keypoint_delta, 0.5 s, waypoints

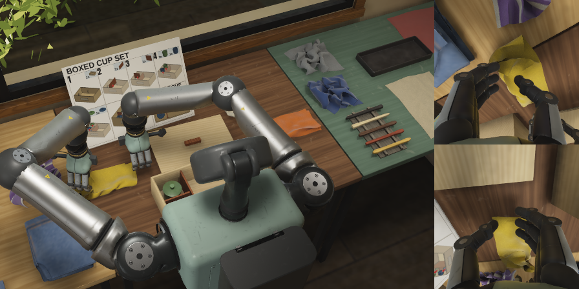R -182 1491 1114, 0 100 0, 35 0 -94, 29, tips 0 -24 145, 23 23 146, 0 23 147, -23 23 147. L -345 1475 1011, 0 100 -2, 16 2 99, 26, tips 0 23 145, 23 -21 147, 0 -21 147, -23 -21 146. Base. Camera 1554, 4 78 62, 100 -5 0

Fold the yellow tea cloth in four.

R477510491501500496499499496t500500500i500500500m500500499r500500500 L504502508510501501487500498t500500500i500500500m500500500r500500500 B500500500
